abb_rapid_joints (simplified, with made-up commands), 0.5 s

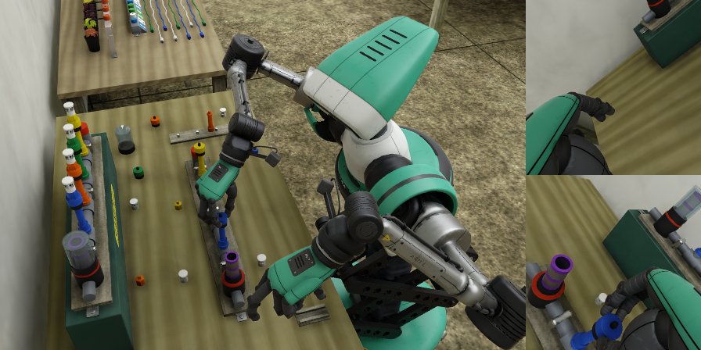R joints 135 29 -95 113 83 -65 60, 496 58 148, 2 5 -100, 86 50 4, 21, tips 15 26 124, 25 61 125, 5 63 125, -10 43 56, -22 42 51. L joints 52 98 9 111 99 -92 22, 444 399 273, 0 0 -100, -100 0 0, 96, tips 15 12 123, 24 -105 124, 6 -106 125, -10 -40 66, -21 -39 59. Torso joints 114. Base. Camera 612 865 1001, -19 -72 -67, -96 27 -1
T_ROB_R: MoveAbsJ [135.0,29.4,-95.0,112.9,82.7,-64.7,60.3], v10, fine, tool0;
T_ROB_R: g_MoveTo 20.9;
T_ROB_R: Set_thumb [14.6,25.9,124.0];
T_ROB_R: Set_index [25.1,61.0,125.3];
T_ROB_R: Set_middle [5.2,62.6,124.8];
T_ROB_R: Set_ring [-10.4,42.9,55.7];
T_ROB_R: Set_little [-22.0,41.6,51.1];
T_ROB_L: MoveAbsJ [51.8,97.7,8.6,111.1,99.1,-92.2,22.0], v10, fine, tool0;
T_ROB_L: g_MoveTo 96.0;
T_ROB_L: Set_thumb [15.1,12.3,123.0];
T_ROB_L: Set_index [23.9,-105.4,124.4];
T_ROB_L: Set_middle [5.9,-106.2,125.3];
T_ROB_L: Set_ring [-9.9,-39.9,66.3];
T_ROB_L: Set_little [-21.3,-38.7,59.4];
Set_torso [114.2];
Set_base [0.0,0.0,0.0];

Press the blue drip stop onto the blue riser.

T_ROB_R: MoveAbsJ [136.7,29.4,-95.5,112.4,84.1,-64.2,59.8], v20, fine, tool0;
T_ROB_R: g_MoveTo 25.4;
T_ROB_R: Set_thumb [14.3,23.2,123.9];
T_ROB_R: Set_index [25.3,63.8,125.3];
T_ROB_R: Set_middle [5.2,65.2,124.8];
T_ROB_R: Set_ring [-10.7,42.6,55.7];
T_ROB_R: Set_little [-21.4,40.8,51.4];
T_ROB_L: Set_thumb [15.0,12.0,123.1];
T_ROB_L: Set_index [23.1,-105.7,124.2];
T_ROB_L: Set_middle [6.0,-106.2,125.3];
T_ROB_L: Set_ring [-10.0,-40.0,66.2];
T_ROB_L: Set_little [-21.0,-38.7,59.3];
Set_base [-0.1,0.0,0.0];
